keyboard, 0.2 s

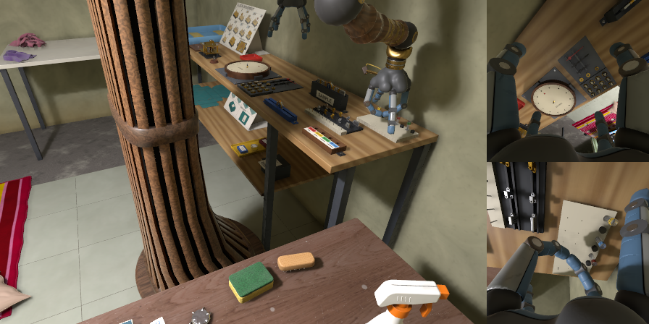R 511 494 1062, 1 100 0, 99 -1 -16, 0, tips 0 -9 163, 137 0 165, 0 10 163, -139 0 162. L 220 301 1588, 0 100 0, 50 0 -87, 195, tips 0 110 179, 110 0 179, 0 -110 179, -110 0 179. Base. Camera 1447, 0 55 84, 100 0 0

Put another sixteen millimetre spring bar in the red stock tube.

R> d33 r4 w3 q2
